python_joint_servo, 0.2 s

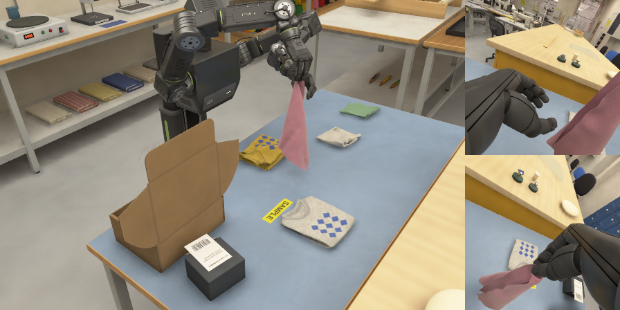R joints 147 13 -124 75 111 -80 70, 561 -83 386, 0 0 -100, 93 -37 0, 0, tips 12 33 105, 15 43 105, 3 42 106, -10 39 102, -23 40 92. L joints 121 38 -104 129 44 -67 162, 512 8 283, 46 -73 -50, -85 -53 0, 25, tips 12 -21 104, 17 -58 105, 4 -58 105, -10 -59 102, -23 -60 92. Torso joints 617. Base. Camera 1186 -1118 882, -56 62 -55, 76 65 -4
right.servo_j([2.561, 0.227, -2.172, 1.311, 1.946, -1.390, 1.220])
right.gripper.move(0.000)
right.move_thumb(0.012, 0.033, 0.105)
right.move_index(0.015, 0.043, 0.105)
right.move_middle(0.003, 0.042, 0.106)
right.move_ring(-0.010, 0.039, 0.102)
right.move_little(-0.023, 0.040, 0.092)
left.servo_j([2.112, 0.658, -1.819, 2.251, 0.763, -1.170, 2.835])
left.gripper.move(0.025)
left.move_thumb(0.012, -0.021, 0.104)
left.move_index(0.017, -0.058, 0.105)
left.move_middle(0.004, -0.058, 0.105)
left.move_ring(-0.010, -0.059, 0.102)
left.move_little(-0.023, -0.060, 0.092)
torso.move(0.617)
base.move(0.000, 0.000, 0.000)

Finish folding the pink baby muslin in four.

right.move_thumb(0.015, 0.056, 0.096)
right.move_index(0.016, 0.030, 0.101)
right.move_middle(0.004, 0.036, 0.103)
right.move_little(-0.023, 0.041, 0.092)
left.move_index(0.017, -0.057, 0.105)
left.move_middle(0.003, -0.058, 0.105)
